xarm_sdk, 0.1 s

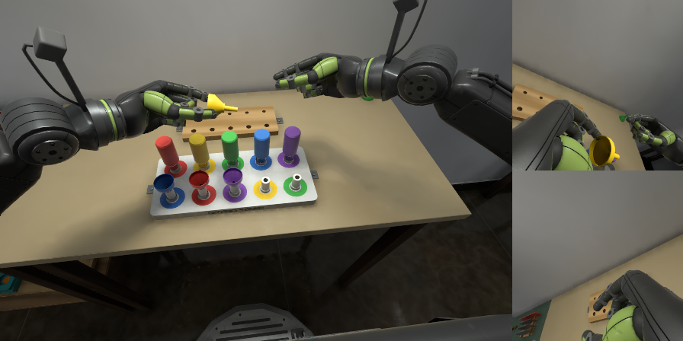R 496 -98 224, 2 97 -24, 95 -10 -29, 16, tips 15 25 124, 15 69 127, 6 44 74, -10 41 66, -21 39 59. L 437 36 221, -5 -97 -22, -98 0 21, 22, tips 15 -21 124, 15 -70 125, 7 -45 63, -10 -42 56, -22 -41 51. Base. Camera 95 -8 485, 60 -6 -80, -10 -99 0
right.set_servo_cartesian([496.1, -98.1, 224.2, -129.5, -67.9, 35.9])
right.set_gripper_position(146)
right.move_thumb(15.1, 25.1, 124.2)
right.move_index(15.1, 69.5, 126.6)
right.move_middle(6.3, 43.6, 73.7)
right.move_ring(-9.7, 40.6, 65.8)
right.move_little(-21.5, 39.4, 59.0)
left.set_servo_cartesian([437.2, 36.3, 221.4, 136.7, -72.2, -48.0])
left.set_gripper_position(192)
left.move_thumb(15.4, -20.6, 124.3)
left.move_index(14.9, -69.6, 125.2)
left.move_middle(6.5, -44.8, 62.7)
left.move_ring(-9.6, -42.0, 56.1)
left.move_little(-21.7, -41.4, 51.1)
base.move(0.0, 0.0, 0.0)

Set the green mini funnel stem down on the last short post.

right.set_servo_cartesian([525.2, -140.4, 215.5, -147.7, -62.5, 53.0])
right.set_gripper_position(124)
right.move_thumb(15.0, 26.4, 123.9)
right.move_index(15.3, 67.4, 125.8)
right.move_middle(6.2, 43.6, 73.7)
right.move_ring(-9.7, 40.6, 66.0)
right.move_little(-21.3, 39.4, 59.1)
left.set_servo_cartesian([431.6, 26.3, 215.2, 157.4, -67.5, -71.0])
left.set_gripper_position(55)
left.move_thumb(15.2, -30.5, 122.6)
left.move_index(15.9, -61.7, 123.7)
left.move_middle(6.6, -44.9, 62.7)
left.move_ring(-9.7, -42.2, 55.9)
left.move_little(-21.4, -41.4, 51.1)
base.move(-0.1, 0.2, 0.0)
